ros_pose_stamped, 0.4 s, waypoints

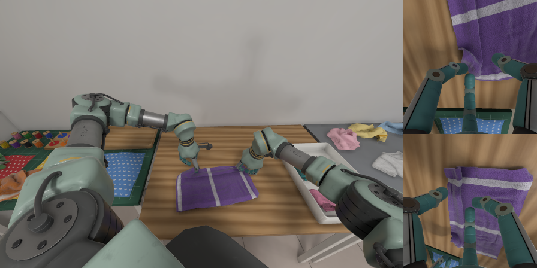R 567 161 874, 16 20 -97, -93 -28 -22, 31, tips 0 -46 147, 10 6 147, -10 6 147. L 441 375 879, 12 -3 -99, -43 -90 -3, 31, tips 0 47 147, 10 -6 147, -10 -6 146. Base. Head 37 39. Camera 95 55 1443, 62 47 -63, 61 -80 0
right_pose: {position: {x: 0.5675, y: 0.1611, z: 0.8736}, orientation: {x: -0.801, y: 0.583, z: -0.007, w: 0.132}}
right_gripper: {position: 0.0306}
right_thumb: {thumb_x: 0.0000, thumb_y: -0.0464, thumb_z: 0.1469}
right_index: {index_x: 0.0104, index_y: 0.0060, index_z: 0.1468}
right_middle: {middle_x: -0.0098, middle_y: 0.0061, middle_z: 0.1467}
left_pose: {position: {x: 0.4405, y: 0.3751, z: 0.8785}, orientation: {x: 0.973, y: -0.223, z: 0.060, w: 0.001}}
left_gripper: {position: 0.0313}
left_thumb: {thumb_x: 0.0000, thumb_y: 0.0471, thumb_z: 0.1468}
left_index: {index_x: 0.0102, index_y: -0.0059, index_z: 0.1466}
left_middle: {middle_x: -0.0103, middle_y: -0.0061, middle_z: 0.1463}
base: {forward: 0.0000, left: 0.0000, turn_left: 0.000}
head: {pan: 0.650, tilt: 0.682}

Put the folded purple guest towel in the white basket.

right_pose: {position: {x: 0.5203, y: 0.1510, z: 0.8849}, orientation: {x: -0.649, y: 0.755, z: 0.029, w: 0.086}}
right_gripper: {position: 0.0309}
right_thumb: {thumb_x: 0.0000, thumb_y: -0.0460, thumb_z: 0.1470}
right_index: {index_x: 0.0104, index_y: 0.0062, index_z: 0.1468}
right_middle: {middle_x: -0.0100, middle_y: 0.0054, middle_z: 0.1473}
left_pose: {position: {x: 0.4778, y: 0.3507, z: 0.8892}, orientation: {x: 0.998, y: 0.036, z: 0.039, w: 0.020}}
left_gripper: {position: 0.0316}
left_thumb: {thumb_x: 0.0000, thumb_y: 0.0466, thumb_z: 0.1460}
left_index: {index_x: 0.0099, index_y: -0.0055, index_z: 0.1460}
left_middle: {middle_x: -0.0105, middle_y: -0.0061, middle_z: 0.1463}
head: {pan: 0.649, tilt: 0.682}
